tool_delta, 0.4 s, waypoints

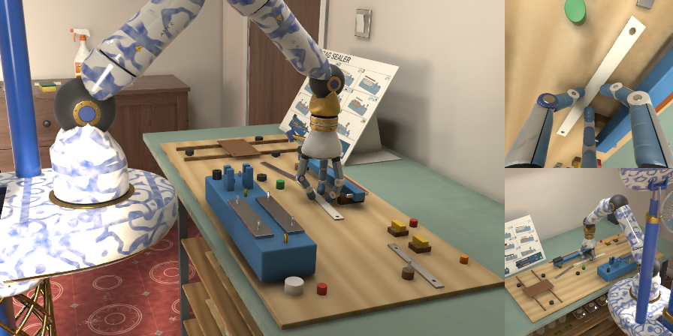R 158 444 1142, -1 100 0, 96 1 26, 31, tips 0 -16 147, 24 14 147, -23 14 147. Base. Camera 470, 1 32 95, 100 -2 0

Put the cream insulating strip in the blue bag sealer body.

R500501503500500500481t500499499i494497500m506497500 B500500500
